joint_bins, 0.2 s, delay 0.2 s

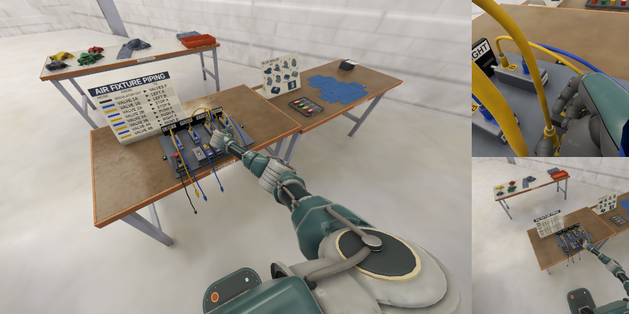R joints 48 18 -49 50 -5 -54 128, 781 -213 936, 63 22 -75, 31 -95 -2, 20, tips 17 22 106, 17 70 107, 6 43 72, -9 40 62, -21 38 57. Torso joints 847. Base. Head -23 50. Camera 125 -34 1563, 58 -24 -77, -39 -92 0

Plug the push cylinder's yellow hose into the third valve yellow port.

128 128 128 128 128 128 128 41 128 128 128 128 128 128 128 128 128 128 128 129 128 128 128 128 128 128 128 128 128
